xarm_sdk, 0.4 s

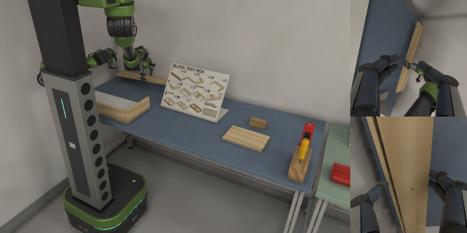R 667 78 69, 0 -1 -100, -100 0 0, 78, tips 0 -49 145, 12 46 146, -12 46 146. L 402 152 253, 67 25 -70, 65 24 72, 39, tips 0 29 145, 12 -28 147, -12 -28 147. Base. Camera -986 -1157 905, 74 44 -50, 51 -86 -1
right.set_servo_cartesian([666.6, 77.8, 68.9, 180.0, -0.3, -89.8])
right.set_gripper_position(525)
right.move_thumb(0.0, -49.0, 144.9)
right.move_index(11.5, 45.9, 146.2)
right.move_middle(-11.5, 46.0, 146.3)
left.set_servo_cartesian([402.5, 151.7, 253.4, 134.1, 0.1, 110.4])
left.set_gripper_position(264)
left.move_thumb(0.0, 28.6, 145.3)
left.move_index(11.5, -27.8, 146.6)
left.move_middle(-11.5, -27.7, 146.8)
base.move(0.0, 0.0, 0.0)

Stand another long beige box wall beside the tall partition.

right.set_servo_cartesian([658.0, 89.4, 87.4, 179.9, -0.1, -89.7])
right.set_gripper_position(425)
right.move_thumb(0.0, -3.0, 132.9)
right.move_index(11.5, 7.8, 138.3)
right.move_middle(-11.5, 8.0, 138.2)
left.set_servo_cartesian([402.3, 151.6, 253.4, 134.0, 0.1, 110.4])
left.set_gripper_position(268)
left.move_thumb(0.0, 28.9, 145.3)
left.move_index(11.5, -27.6, 146.7)
left.move_middle(-11.5, -28.5, 146.9)
